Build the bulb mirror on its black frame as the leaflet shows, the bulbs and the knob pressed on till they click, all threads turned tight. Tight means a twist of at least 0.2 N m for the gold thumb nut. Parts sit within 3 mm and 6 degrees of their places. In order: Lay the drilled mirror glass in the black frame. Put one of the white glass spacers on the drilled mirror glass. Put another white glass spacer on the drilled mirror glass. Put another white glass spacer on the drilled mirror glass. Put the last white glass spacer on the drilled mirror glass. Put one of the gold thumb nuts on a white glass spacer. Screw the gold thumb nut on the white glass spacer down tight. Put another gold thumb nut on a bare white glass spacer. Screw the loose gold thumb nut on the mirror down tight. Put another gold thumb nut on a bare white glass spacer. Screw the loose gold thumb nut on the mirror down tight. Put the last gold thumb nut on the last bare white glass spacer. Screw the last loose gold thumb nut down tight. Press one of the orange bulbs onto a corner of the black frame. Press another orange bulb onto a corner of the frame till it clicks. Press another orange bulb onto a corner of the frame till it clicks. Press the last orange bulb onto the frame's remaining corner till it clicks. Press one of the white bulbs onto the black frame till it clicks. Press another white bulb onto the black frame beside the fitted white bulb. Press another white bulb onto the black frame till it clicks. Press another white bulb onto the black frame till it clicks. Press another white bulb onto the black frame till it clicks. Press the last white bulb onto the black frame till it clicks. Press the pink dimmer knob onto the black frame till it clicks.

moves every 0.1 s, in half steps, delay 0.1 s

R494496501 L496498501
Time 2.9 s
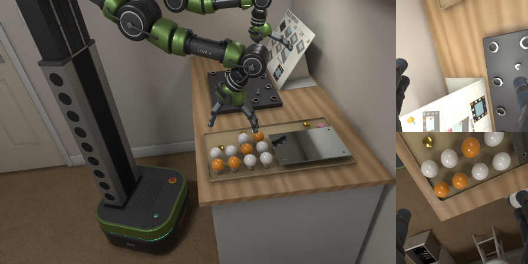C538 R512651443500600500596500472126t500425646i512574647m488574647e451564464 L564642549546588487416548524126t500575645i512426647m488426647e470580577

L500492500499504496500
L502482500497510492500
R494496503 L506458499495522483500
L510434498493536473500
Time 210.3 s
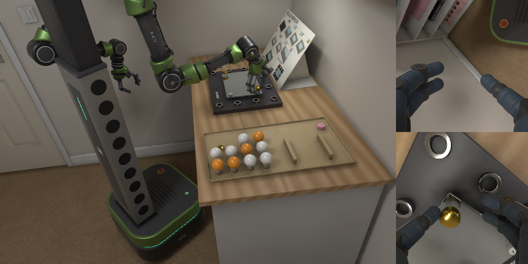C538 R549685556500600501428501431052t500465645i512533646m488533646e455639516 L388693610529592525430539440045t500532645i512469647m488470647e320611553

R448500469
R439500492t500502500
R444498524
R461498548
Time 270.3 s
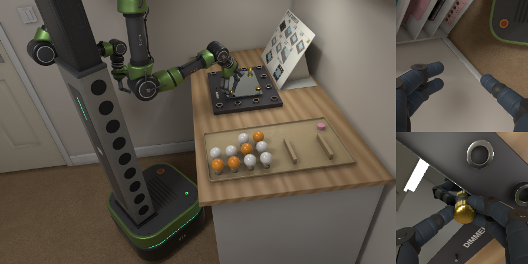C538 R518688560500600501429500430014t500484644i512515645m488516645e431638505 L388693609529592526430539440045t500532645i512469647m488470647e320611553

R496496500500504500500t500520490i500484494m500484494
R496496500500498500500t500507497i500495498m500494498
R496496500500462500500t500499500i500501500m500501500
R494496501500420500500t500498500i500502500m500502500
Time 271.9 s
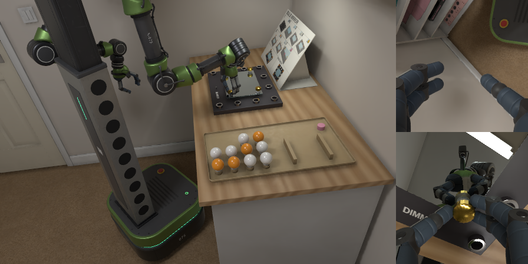C538 R517687560500600501556501417020t500482646i512519647m488519647e448639514 L388693609529592525430539440045t500532645i512469647m488470647e320611553

R500500500500594500500t500525486i500477490m500478491
R500498500500598500500t500528485i500475489m500476490
R500496498500598500500
R498496498502598500500
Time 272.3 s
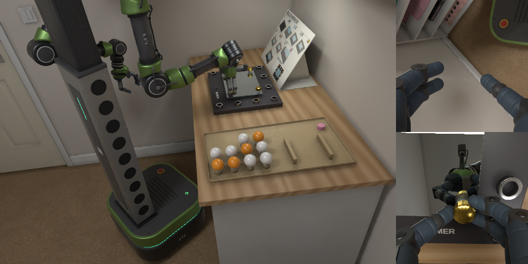C538 R518688561499600500509500400015t500484644i512516646m488516646e441639511 L388693610529592525430539440045t500532645i512469647m488470647e320611553

R498496498502598498500
R498496498502598498500
R498496498500600498500
R498496498500596498500
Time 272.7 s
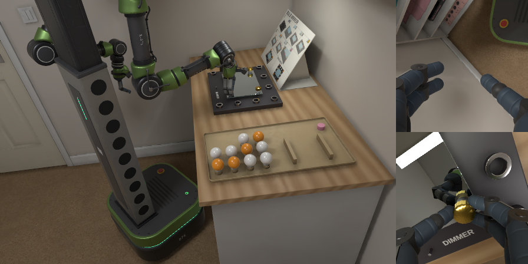C538 R518688560499600500452500412015t500484644i512515646m488515646e433639507 L388693610529592525430539440045t500532645i512469647m488470647e320611553

R498496500502572498500
hold
hold
hold
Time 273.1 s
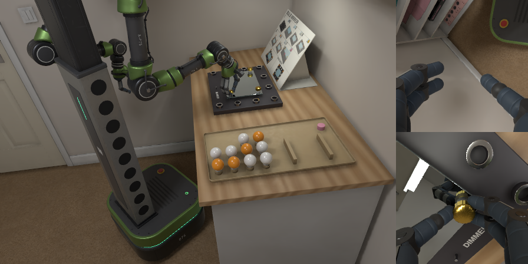C538 R518688560500600501428500431015t500484644i512515646m488516646e431638505 L388693609529592526430539440045t500532645i512469647m488470647e320611553

hold
R498494500500502500500
hold
hold
R496496500500502498500t500522489i500482493m500482493
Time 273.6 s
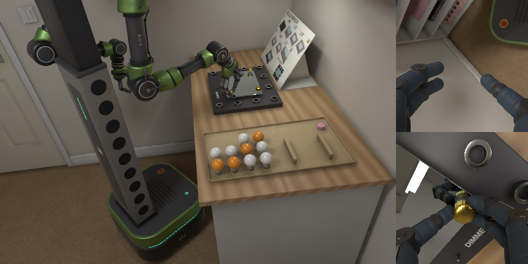C538 R518688560499600501427500432015t500484644i512515646m488516646e431638505 L388693609529592526430539440045t500532645i512469647m488470647e320611553

R496496500500496498500t500509497i500493498m500493498
R496496500500462500500t500499500i500501500m500501500
R496496500500420500500t500498500i500502500m500502500
R496498500500384500500t500498500i500503500m500504500
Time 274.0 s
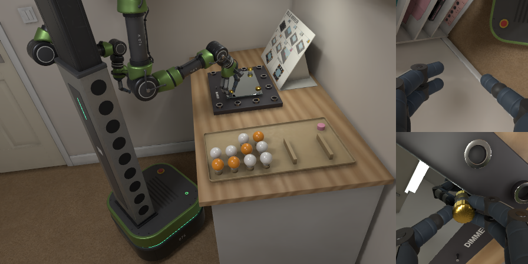C538 R518687560500600501429500429017t500482645i512516646m488516646e431638505 L388693609529592526430539440045t500532645i512469647m488470647e320611553

R498498502502364498500t500498500i500503500m500504500
R500498502504356498500t500499499
R500496502504354500500
R500496502504352500500i500502500m500502500
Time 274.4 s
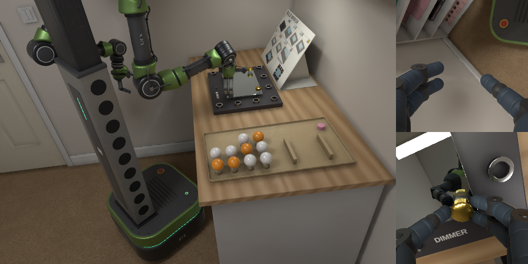C538 R517687560500600499487499401024t500478645i512519646m488520646e436639509 L388693610530592525430539440045t500532645i512469647m488470647e320611553

R500496502502358500500t500501501i500497500m500498500
R500498502502394502500t500502501i500495500m500496500
R500498500500442502500
R500498500500500502500t500503501i500501500m500496501
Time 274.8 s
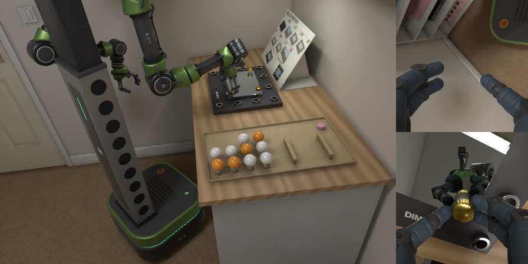C538 R517687560500600501562500421022t500479645i512519647m488519646e449639514 L388693609529592525430539440045t500532645i512469647m488470647e320611553

R500498500500544502500t500504501i500501500m500502501
R500498500500574500500t500502500m500502500
R500500500500588500500t500509496i500490497m500491497
R500500500500594500500t500520490i500481493m500482493
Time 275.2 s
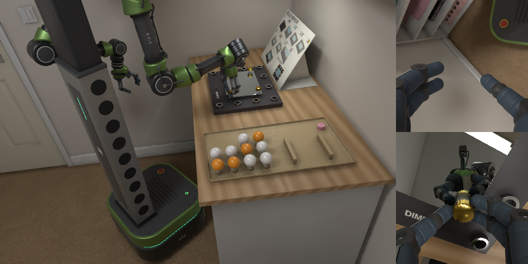C538 R517687560500600501550501413022t500481646i512519647m488519647e446639513 L388693609529592525430539440045t500532645i512469647m488470647e320611553

R500500500500598500500t500526485i500477490m500477490
R500498500500598500500t500522489i500481493m500482493
R500496500500598500500t500524488i500480492m500481492
R500496498502598500500t500526486i500478491m500479491
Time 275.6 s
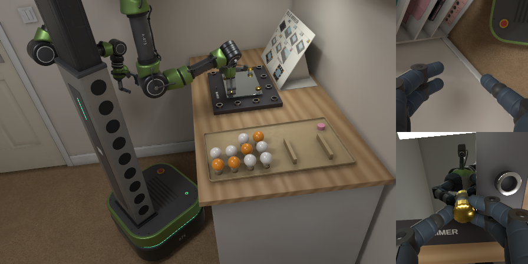C538 R518688560499600500493500400015t500484644i512516646m488516646e437639509 L388693610529592525430539440045t500532645i512469647m488470647e320611553

R500496498502598498500
R500496498502598498500i500478490
R500496498502594498500
R500494498502572498500
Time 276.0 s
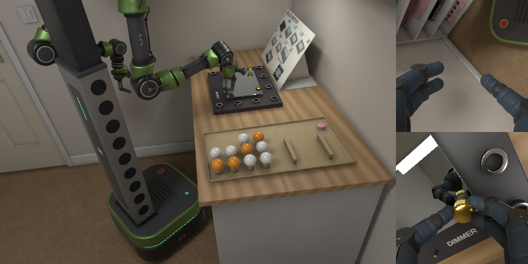C538 R518688560499600500449500414015t500483644i512515646m488515646e432638507 L388693610529592525430539440045t500532645i512469647m488470647e320611553

hold
hold
hold
hold
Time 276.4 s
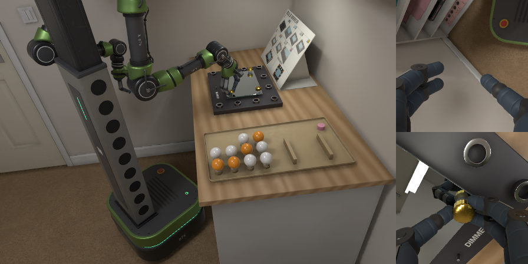C538 R518688560499600501426500433014t500484644i512515646m488515646e431638505 L388693610529592525430539440045t500532645i512469647m488470647e320611553

R498498500500498500500
hold
hold
hold
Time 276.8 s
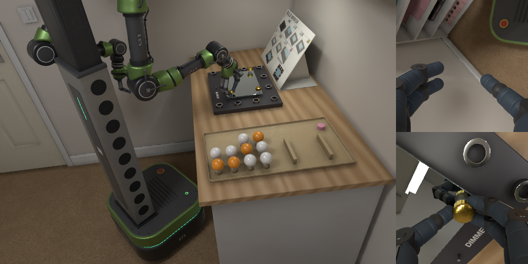C538 R518688560499600501426500433014t500484644i512515646m488515646e431638505 L388693609529592525430539440045t500532645i512469647m488470647e320611553

hold
R500496498t500514494i500489496m500489496
R500494498500494498500t500499500i500499500m500499500
R500494498500460498500t500499500i500501500m500501500
R500494500500418498500t500498500i500503500m500503500
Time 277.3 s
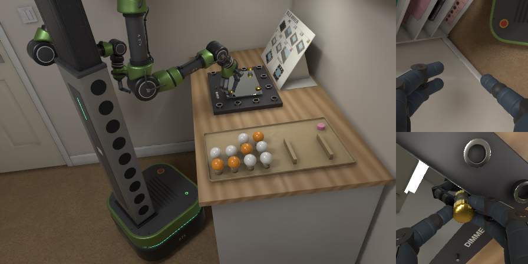C538 R518687560500600500428500431017t500481644i512516646m488516646e431638505 L388693609529592525430539440045t500532645i512469647m488470647e320611553

R500496500500386500500t500498500i500504500m500504500
R500496502502376500500t500503499i500497499m500497499
R500498502502406500500t500515495i500488497m500488497
Rt500525488i500479492m500479492
